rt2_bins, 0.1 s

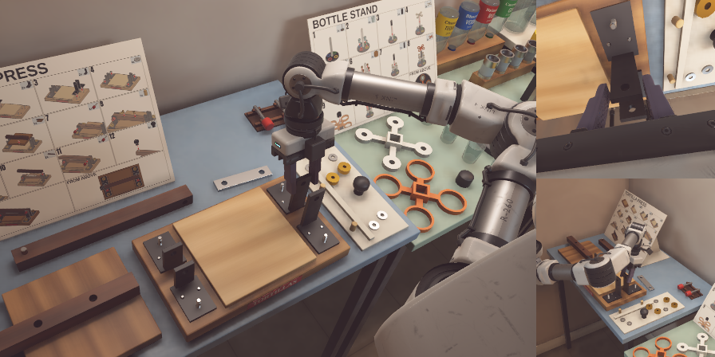R 643 -74 915, -24 -2 -97, 6 -100 0, 43. Base. Camera 145 398 1666, 53 -41 -74, -50 -86 12

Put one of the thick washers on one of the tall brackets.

0 128 128 134 128 128 128 155 128 128 128
